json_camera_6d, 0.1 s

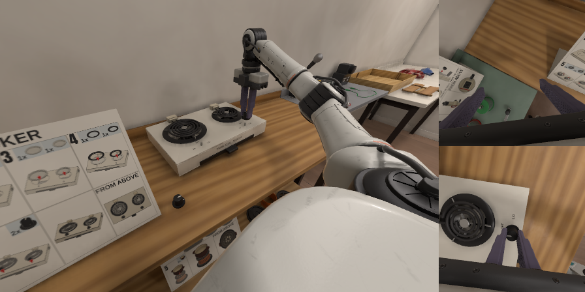R 113 -136 671, 0 79 61, 63 47 -62, 23. L -534 196 -72, -36 68 64, 36 -53 76, 128. Base. Head -48 37. Camera 428, 0 -79 -61
{"right": {"position": [0.113, -0.136, 0.671], "rotation": [0.780, -0.382, 0.495, 0.625, 0.472, -0.621], "gripper": 0.023}, "left": {"position": [-0.534, 0.196, -0.072], "rotation": [-0.859, -0.510, 0.055, 0.365, -0.532, 0.764], "gripper": 0.128}, "base": [0.000, 0.000, 0.000], "head": [-0.838, 0.652]}

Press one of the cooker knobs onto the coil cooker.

{"right": {"position": [0.113, -0.135, 0.672], "rotation": [0.780, -0.381, 0.497, 0.626, 0.472, -0.620], "gripper": 0.000}, "left": {"position": [-0.534, 0.197, -0.072], "rotation": [-0.858, -0.510, 0.055, 0.365, -0.532, 0.764], "gripper": 0.128}, "base": [0.000, 0.000, 0.000], "head": [-0.838, 0.652]}
